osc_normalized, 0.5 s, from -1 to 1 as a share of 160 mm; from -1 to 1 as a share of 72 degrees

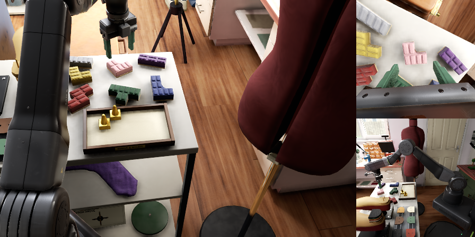R 644 373 92, 0 0 -100, 98 -22 0, 76. Base. Camera -17 -338 798, 57 38 -73, 62 -78 7

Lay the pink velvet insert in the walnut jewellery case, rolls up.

[-0.001, -0.006, -0.175, 0.000, 0.000, 0.000, -0.38, 0.000, 0.000, 0.000]
